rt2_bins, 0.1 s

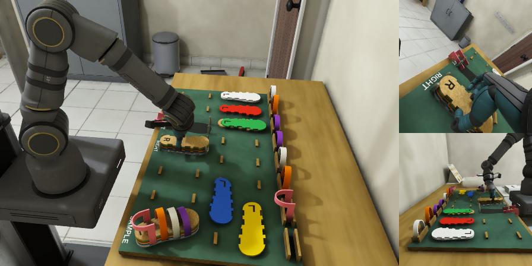R 357 168 42, -4 -1 -100, 2 100 -1, 30, tips 13 10 91, 13 69 92, 5 36 61. Base. Camera 488 -570 650, -8 79 -61, 99 10 1

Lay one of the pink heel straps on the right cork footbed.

0 128 128 131 128 128 128 159 128 128 128 128 128 128 128 128 128 128 128 128
